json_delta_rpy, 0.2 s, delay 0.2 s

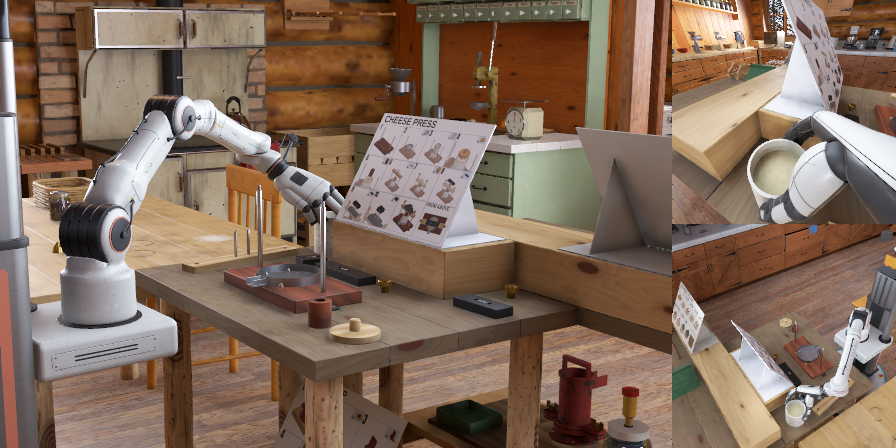R 829 228 80, 56 6 -83, 10 -99 0, 102, tips 21 4 178, 34 127 178, 9 126 178, -14 58 81, -31 59 73. Base. Camera -737 -1873 567, 59 79 -18, 80 -60 0

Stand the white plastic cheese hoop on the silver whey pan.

{"arm": {"position": {"x": -13.8, "y": -1.1, "z": 17.9}, "rotation": {"roll": -0.1, "pitch": 0.7, "yaw": -0.5}, "grip": 0.64, "thumb": {"thumb_x": 0.3, "thumb_y": 1.0, "thumb_z": -0.6}, "ring": {"ring_x": 0.1, "ring_y": 1.4, "ring_z": -1.2}, "little": {"little_x": -0.7, "little_y": 1.4, "little_z": -1.1}}}
